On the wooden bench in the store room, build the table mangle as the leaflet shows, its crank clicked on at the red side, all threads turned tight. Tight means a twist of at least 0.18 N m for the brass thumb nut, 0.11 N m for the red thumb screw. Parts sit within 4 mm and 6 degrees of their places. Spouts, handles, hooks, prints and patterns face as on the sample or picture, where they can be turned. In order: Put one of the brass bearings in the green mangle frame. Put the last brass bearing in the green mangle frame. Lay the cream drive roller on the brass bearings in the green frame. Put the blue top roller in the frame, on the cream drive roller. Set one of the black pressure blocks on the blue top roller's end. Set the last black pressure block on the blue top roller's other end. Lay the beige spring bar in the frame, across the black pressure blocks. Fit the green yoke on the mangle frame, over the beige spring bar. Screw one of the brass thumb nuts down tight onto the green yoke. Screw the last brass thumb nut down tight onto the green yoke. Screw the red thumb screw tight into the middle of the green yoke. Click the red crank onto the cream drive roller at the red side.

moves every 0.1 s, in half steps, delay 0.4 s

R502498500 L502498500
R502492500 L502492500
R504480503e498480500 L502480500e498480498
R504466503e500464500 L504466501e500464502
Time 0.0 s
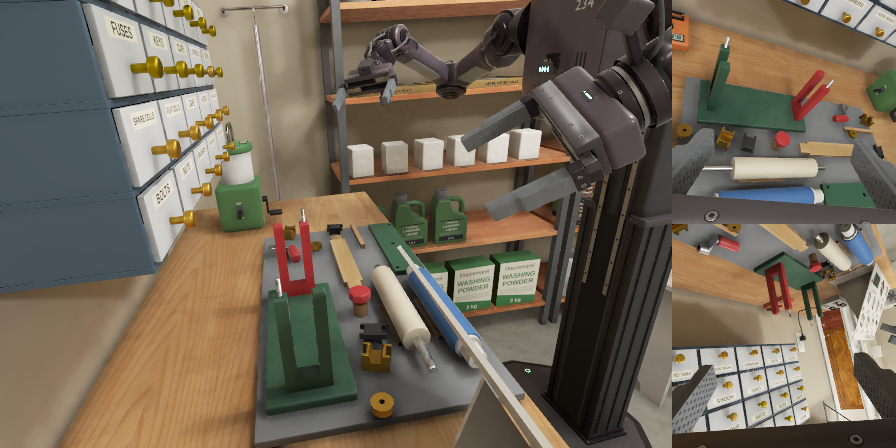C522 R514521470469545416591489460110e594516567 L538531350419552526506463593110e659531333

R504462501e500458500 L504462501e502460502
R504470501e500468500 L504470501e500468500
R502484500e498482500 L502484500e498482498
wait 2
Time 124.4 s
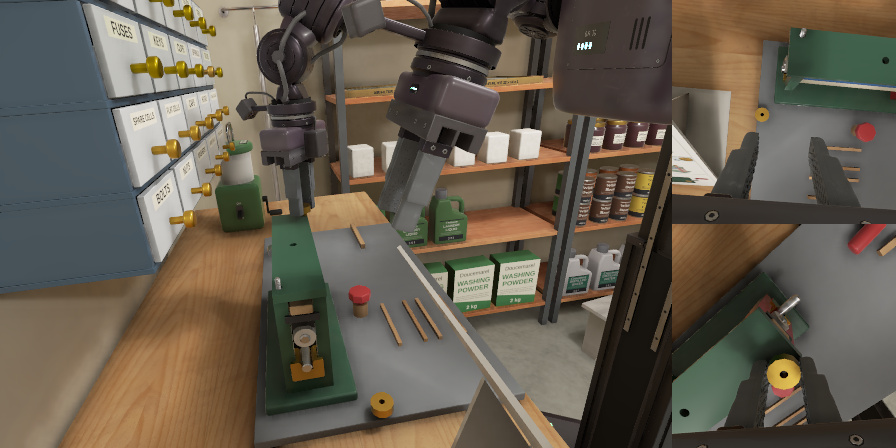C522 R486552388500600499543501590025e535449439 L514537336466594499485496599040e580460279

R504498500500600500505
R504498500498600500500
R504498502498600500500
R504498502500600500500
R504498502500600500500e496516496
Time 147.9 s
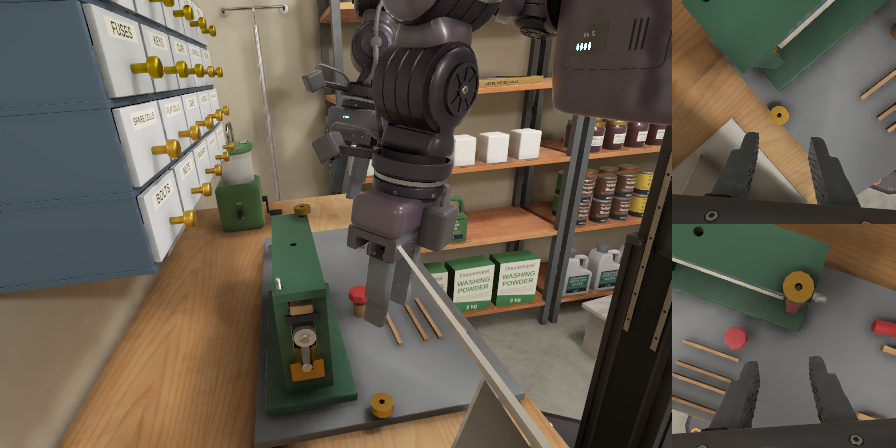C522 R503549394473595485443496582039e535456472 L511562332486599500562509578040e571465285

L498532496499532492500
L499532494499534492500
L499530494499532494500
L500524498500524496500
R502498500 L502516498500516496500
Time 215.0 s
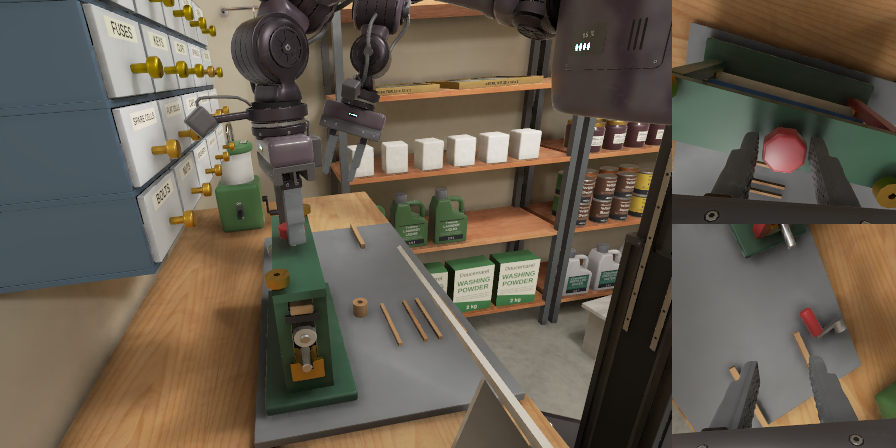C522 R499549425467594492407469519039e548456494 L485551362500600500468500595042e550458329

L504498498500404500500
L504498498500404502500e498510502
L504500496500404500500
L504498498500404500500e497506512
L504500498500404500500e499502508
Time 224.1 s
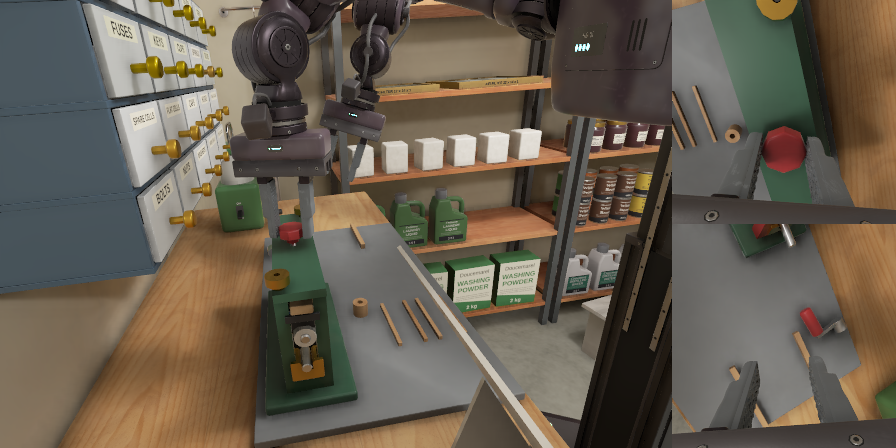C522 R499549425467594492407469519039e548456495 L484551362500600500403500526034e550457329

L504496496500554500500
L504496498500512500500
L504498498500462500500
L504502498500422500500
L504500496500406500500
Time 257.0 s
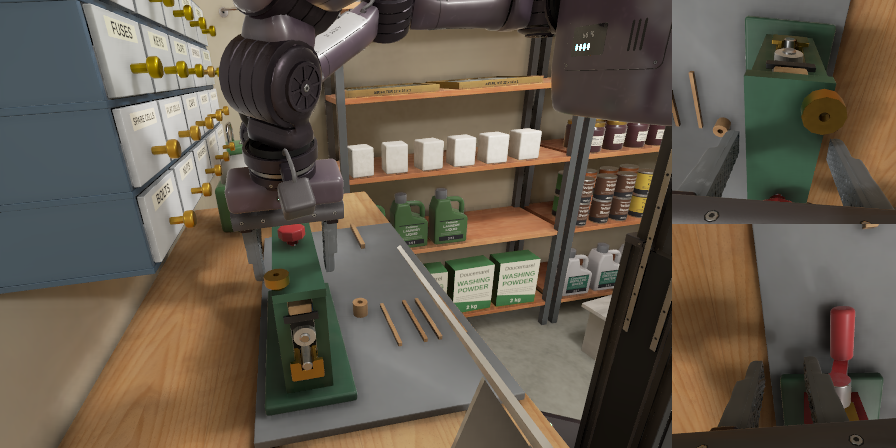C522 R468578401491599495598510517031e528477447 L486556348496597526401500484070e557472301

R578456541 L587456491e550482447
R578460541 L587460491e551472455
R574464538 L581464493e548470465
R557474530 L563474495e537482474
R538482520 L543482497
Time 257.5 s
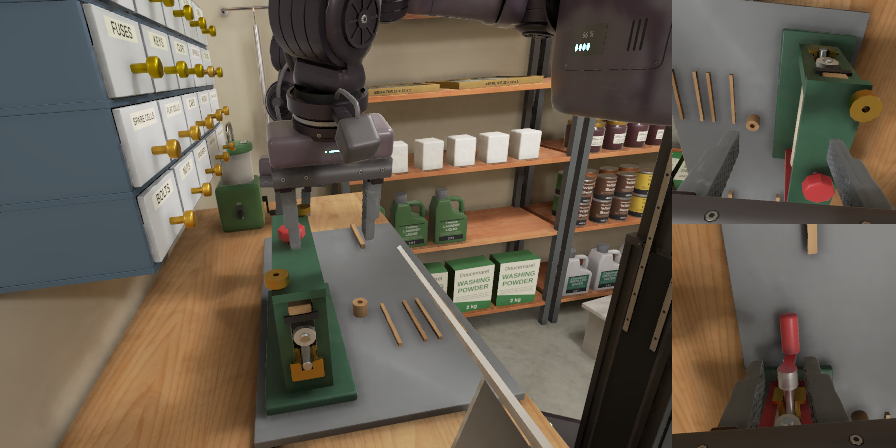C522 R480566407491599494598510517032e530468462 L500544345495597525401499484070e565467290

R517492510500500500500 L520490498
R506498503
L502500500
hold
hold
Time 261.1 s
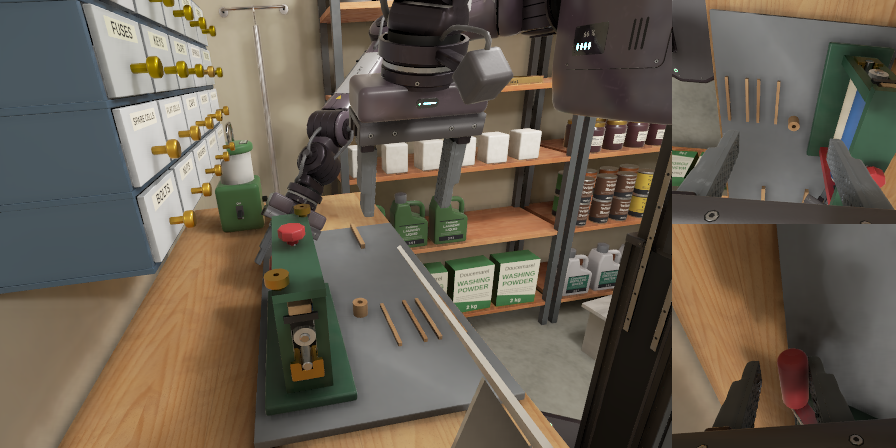C522 R465585403450575457579560513036e536488483 L518537343496597525401500484070e579462279

R502490500
hold
R502498500
hold
hold
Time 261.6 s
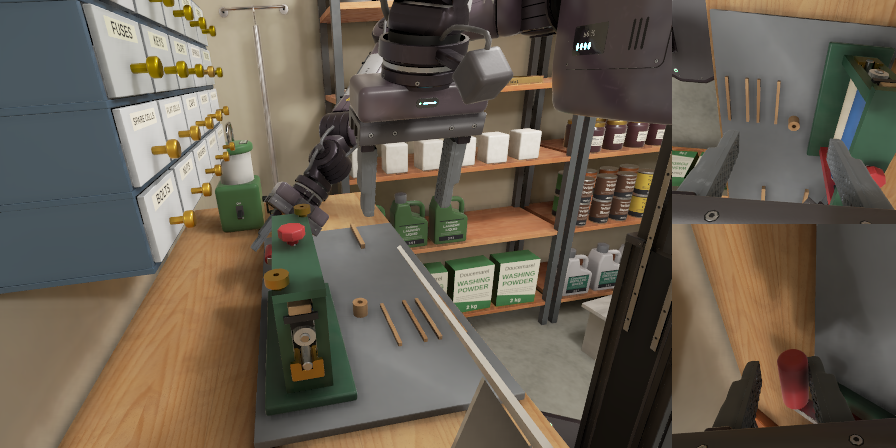C522 R463579403440566456570571511036e538487487 L518537343496597525401500484070e579462279

hold
hold
R500498498
hold
hold
hold
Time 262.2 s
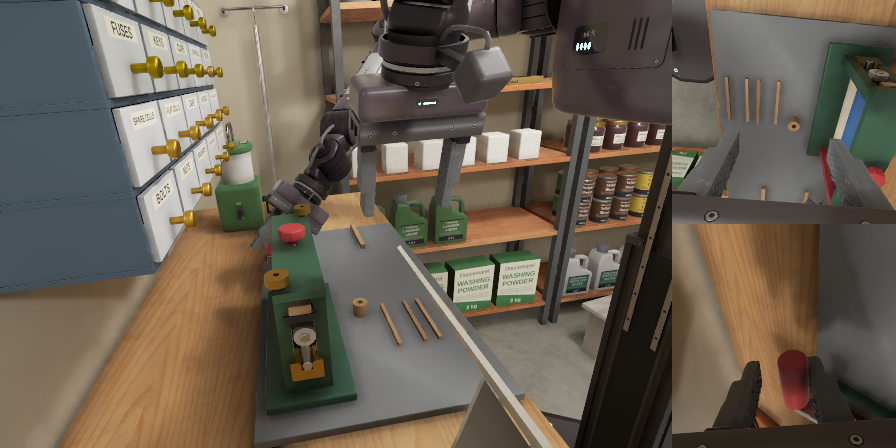C522 R463578403440566456570571511036e538487487 L518537343496597525401500484070e579462279

R500498500
R500500500
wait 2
R502500500
hold
R502500500
R502500500
R502500500
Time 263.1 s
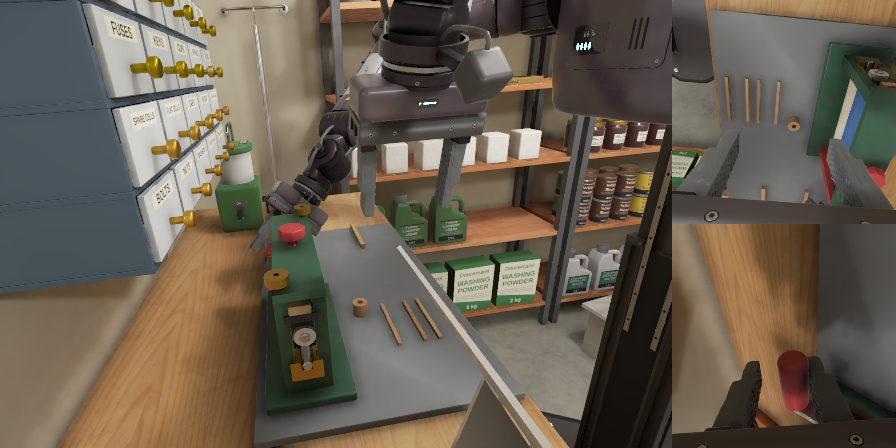C522 R463579403440566456570571511036e538487487 L518537343496597525401500484070e579462279

R502500500
R502502500
hold
hold
R502498500
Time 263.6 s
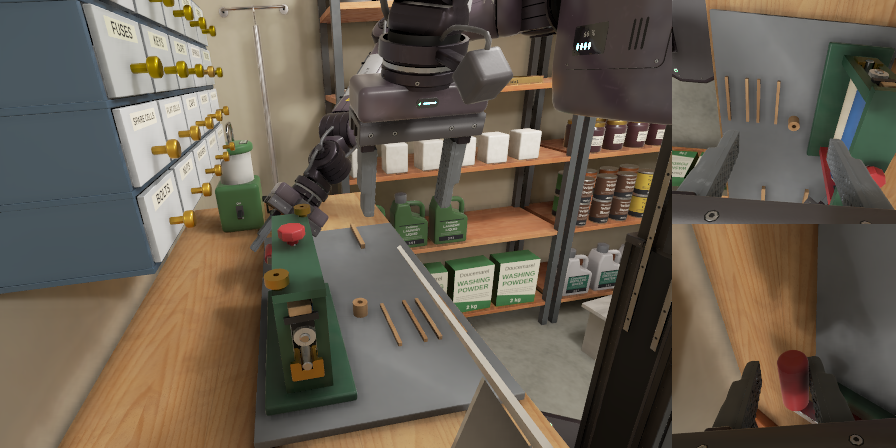C522 R463579403440566456570571511036e538488487 L518537343496597525401500484070e579462279

R502500500
hold
R502500500
R502500500
R502500500
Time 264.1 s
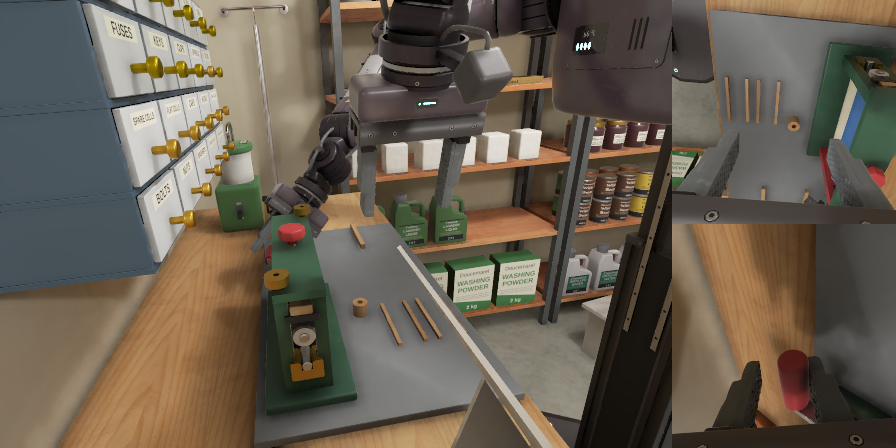C522 R463580403440566456570571511036e538488486 L518537343496597525401500484070e579462279

R502500500
R502500500
R502500500
R502500500
R504500500
R504500500
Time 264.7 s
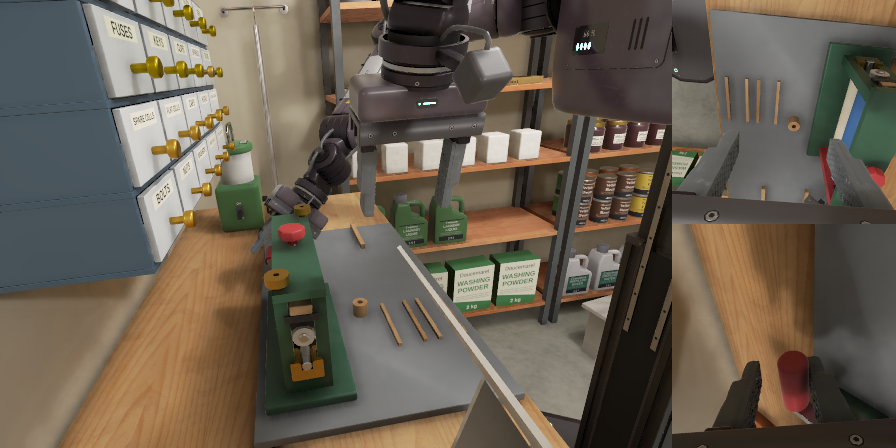C522 R463580403440566456570571511036e538488486 L518537343496597525401500484070e579462279

R502502502
R502504502
R502504500
hold
R502500500
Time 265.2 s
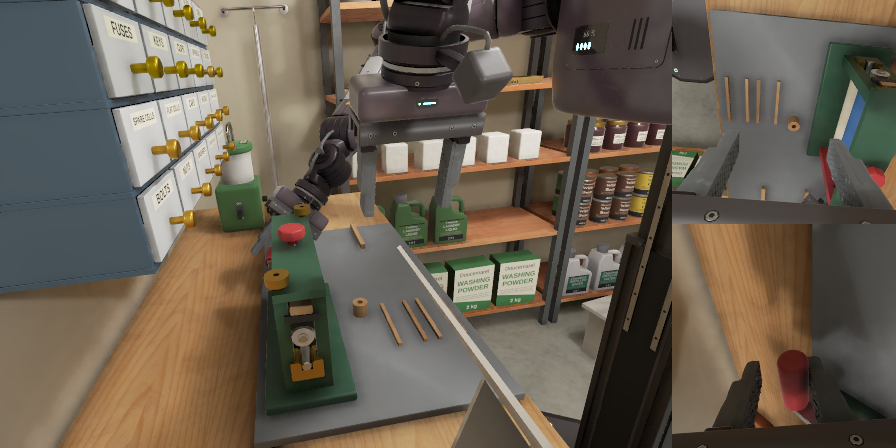C522 R463581403440566456570571511036e538489486 L518537343496597525401500484070e579462279

hold
hold
R502484500
R502472500
R502472500
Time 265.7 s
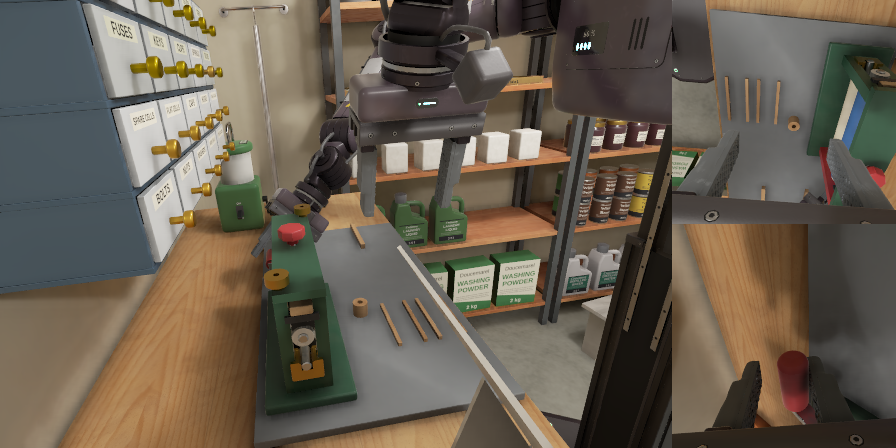C522 R463582403440566456570571511036e538489486 L518537343496597525401500484070e579462279

R504480500
hold
hold
hold
R502500500
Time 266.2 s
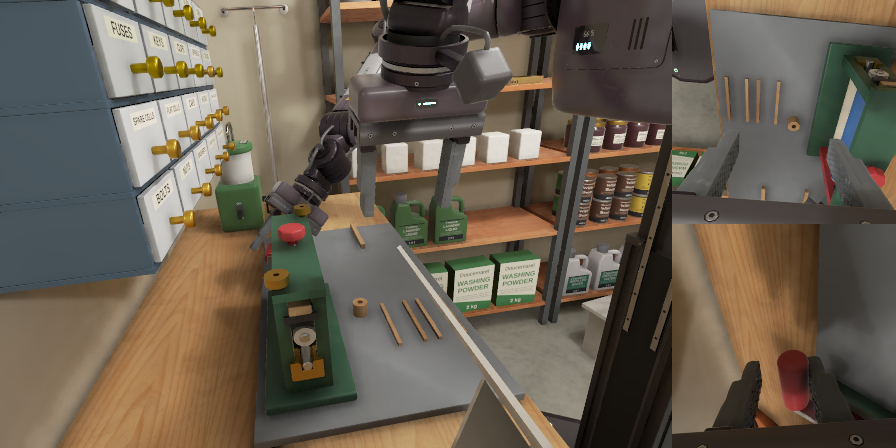C522 R463578403440566456570571511036e538487487 L518537343496597525401500484070e579462279

hold
R502502500
hold
R502500500
R502500500
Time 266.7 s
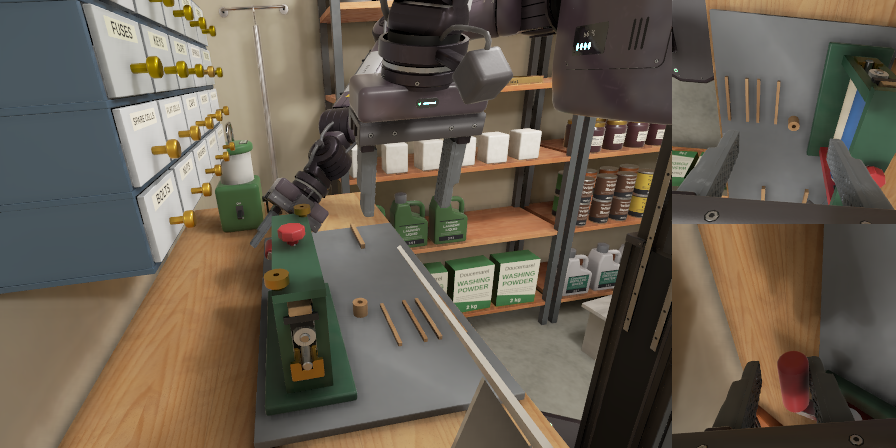C522 R463577403440566456570571511036e539487487 L518537343496597525401500484070e579462279

R500500500
R500500500
R500500500
hold
R502500500
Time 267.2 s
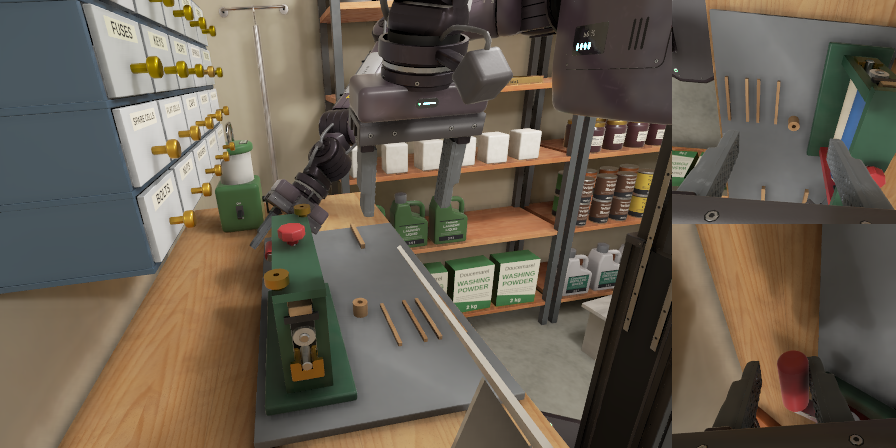C522 R463578403440566456570571511036e538487487 L518537343496597525401500484070e579462279

R502502500
hold
hold
R502498500
hold
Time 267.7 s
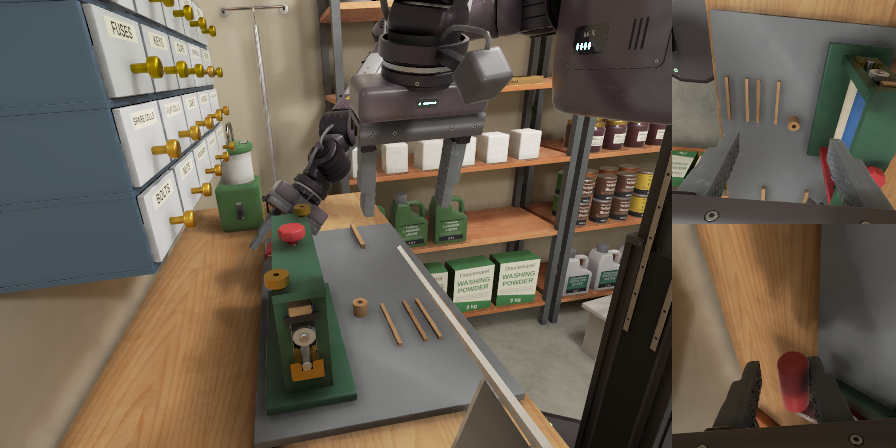C522 R463578403440566456570571511036e538488487 L518537343496597525401500484070e579462279

R502500500
hold
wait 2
R502500500
hold
R502500500
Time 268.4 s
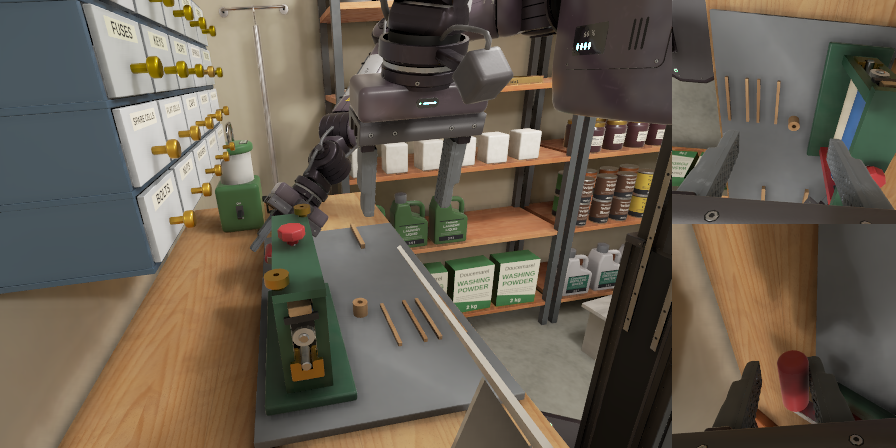C522 R463579403440566456570571511036e538488487 L518537343496597525401500484070e579462279

hold
hold
R500500500
hold
hold
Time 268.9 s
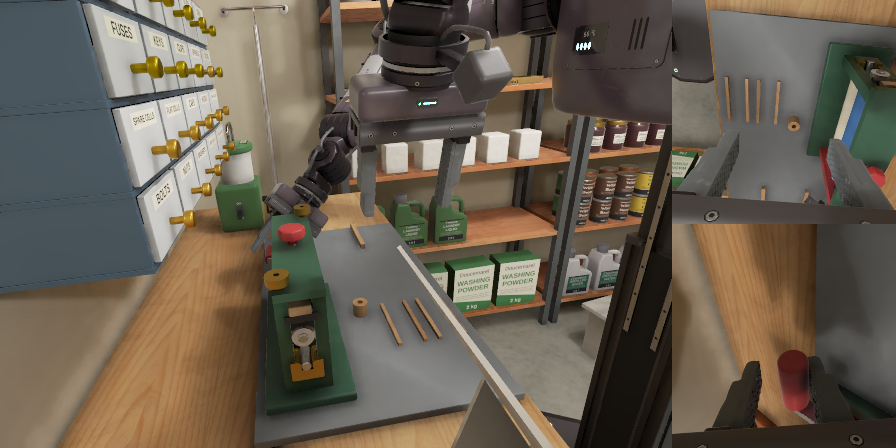C522 R463580403440566456570571511036e538488487 L518537343496597525401500484070e579462279

R502498500
R502500500
hold
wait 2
R502500500
hold
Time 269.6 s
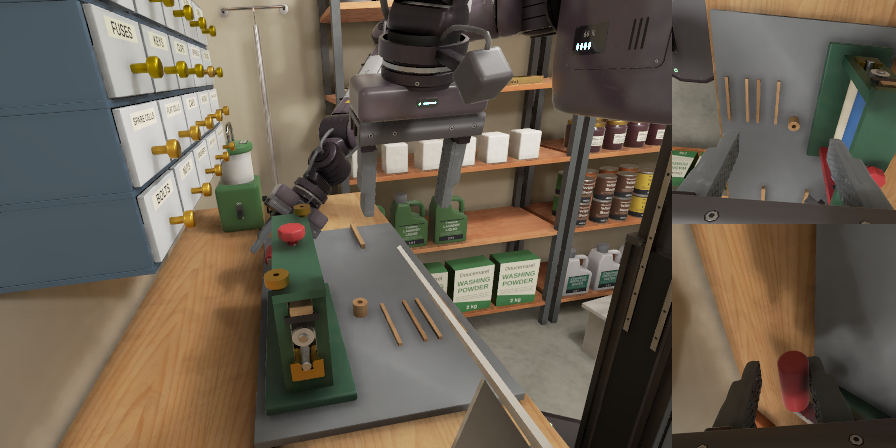C522 R463580403440566456570571511036e538488486 L518537343496597525401500484070e579462279

R504500500
R504500500
hold
hold
R502500502
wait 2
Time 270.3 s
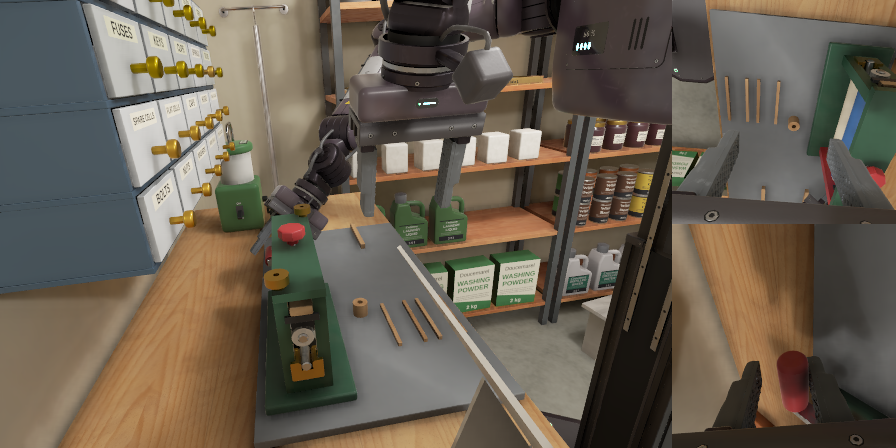C522 R463580403440566456570571511036e538489486 L518537343496597525401500484070e579462279

hold
R502500500
hold
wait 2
R504500500
hold
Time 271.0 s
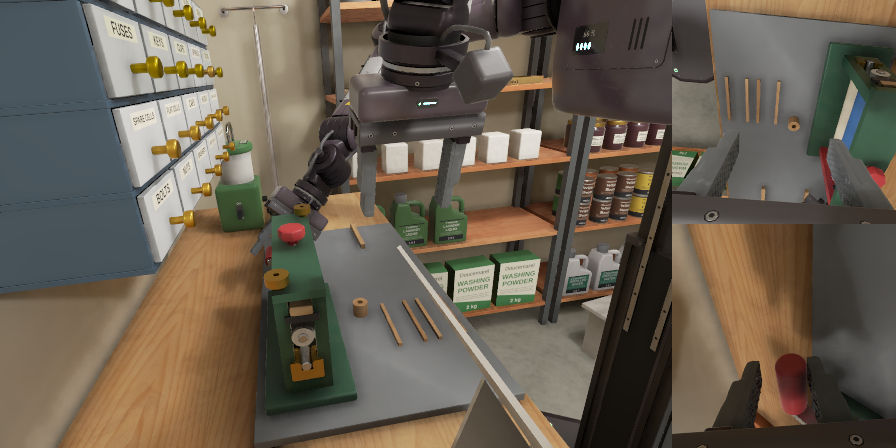C522 R463581403440566456570571511036e538489486 L518537343496597525401500484070e579462279

R502502500
R502502500
hold
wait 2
R510492505
R519486510
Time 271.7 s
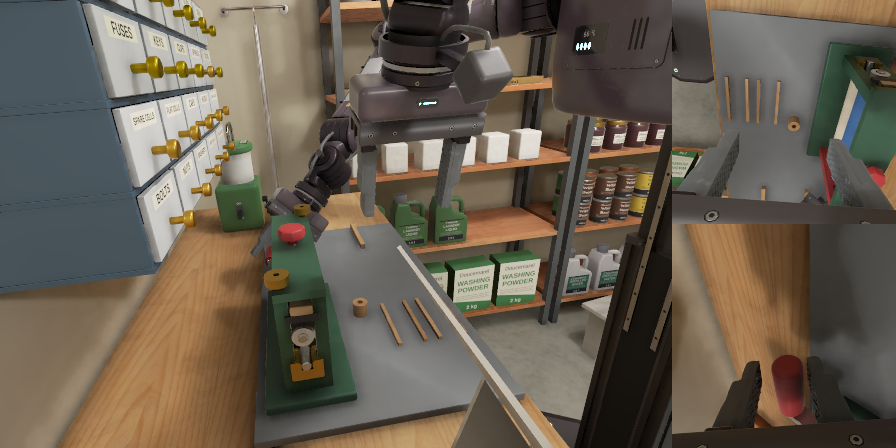C522 R463582403440566456570571511036e538489486 L518537343496597525401500484070e579462279

R525478515
R528472519
R532468518e515476528
R537464516
R547456515
R555450514
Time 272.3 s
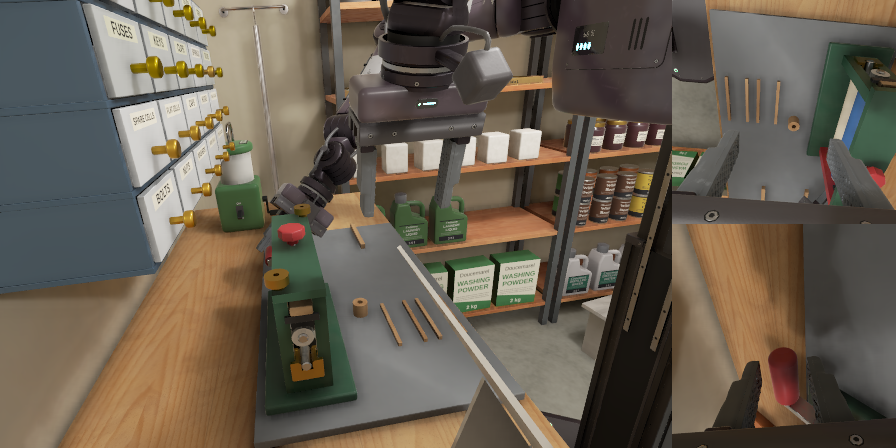C522 R467578405440566456570571511036e541486491 L518537343496597525401500484070e579462279

R549456509
R534468504
R518484502
hold
hold
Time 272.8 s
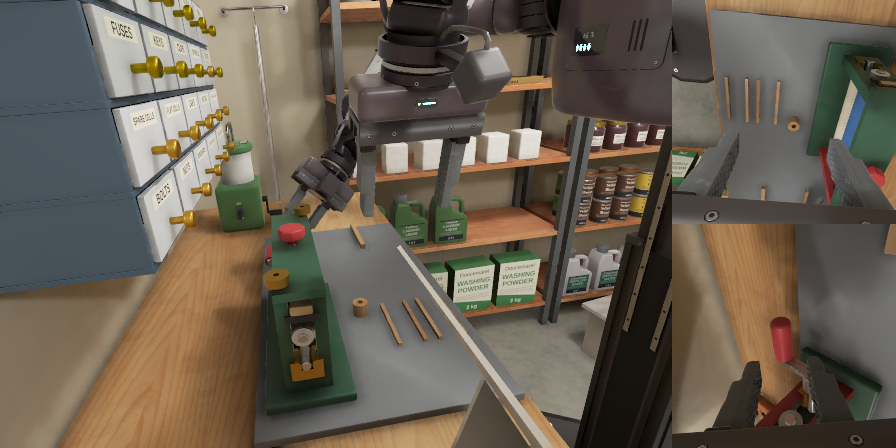C522 R479567410439566456569571511036e549480502 L518536343496597525401500484070e579462279

hold
hold
hold
hold
hold
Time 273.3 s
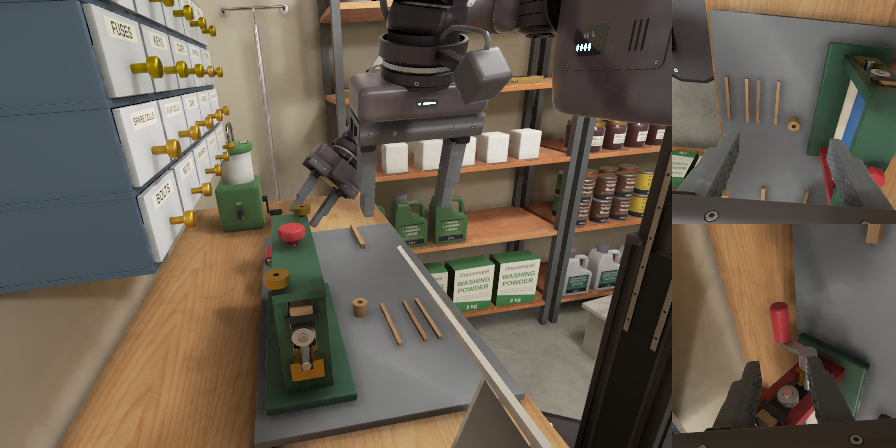C522 R482564410440566456570571511036e550480503 L518537343496597525401500484070e579462279

hold
hold
hold
hold
hold
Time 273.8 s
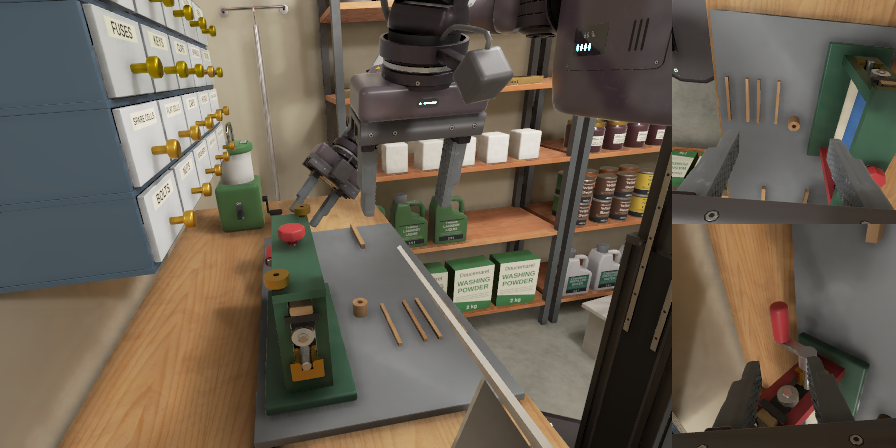C522 R482564410440566456570571511036e550480503 L518536343496597525401500484070e579462279

hold
hold
hold
hold
hold
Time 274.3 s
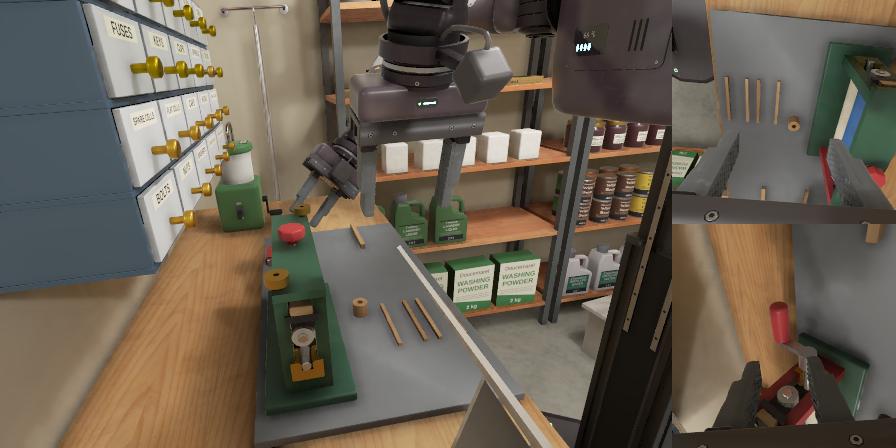C522 R482564410440566456570571511036e550480503 L518537343496597525401500484070e579462279

done
